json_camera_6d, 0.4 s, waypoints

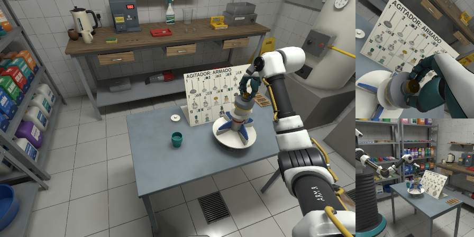R 293 -102 723, 1 72 69, -24 -67 70, 32, tips 15 24 125, 24 70 125, 6 70 125, -10 41 63, -22 40 58. Base. Head -18 42. Camera 733, 1 -72 -70
{"arm": {"position": [0.293, -0.102, 0.723], "rotation": [-0.970, 0.173, -0.169, -0.242, -0.669, 0.703], "gripper": 0.032, "thumb": [0.015, 0.024, 0.125], "index": [0.024, 0.070, 0.125], "middle": [0.006, 0.070, 0.125], "ring": [-0.010, 0.041, 0.063], "little": [-0.022, 0.040, 0.058]}, "base": [0.000, 0.000, 0.000], "head": [-0.313, 0.734]}

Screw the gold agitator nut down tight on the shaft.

{"arm": {"position": [0.294, -0.104, 0.723], "rotation": [-0.555, 0.579, -0.598, -0.832, -0.387, 0.398], "gripper": 0.031, "thumb": [0.015, 0.024, 0.125], "index": [0.024, 0.070, 0.126], "middle": [0.006, 0.071, 0.125], "ring": [-0.010, 0.041, 0.065], "little": [-0.021, 0.040, 0.058]}, "base": [0.000, 0.000, 0.000], "head": [-0.312, 0.734]}
